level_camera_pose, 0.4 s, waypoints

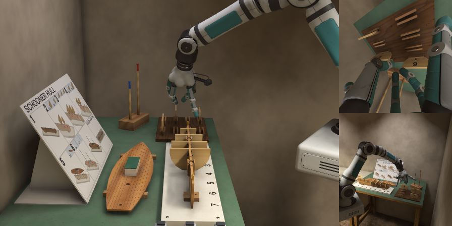R 40 376 1457, -11 91 40, -97 -1 -25, 19, tips 0 -17 147, 111 -36 131, 11 14 146, -10 14 147, -111 -36 131. Base. Camera 517, 0 28 96, 100 -1 0
R510594614489591540403499475019t500500500i500500500m500500500r500500500l500500500 B500500500

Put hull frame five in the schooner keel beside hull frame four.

R507596633499591541400500499019i502499499l498499498
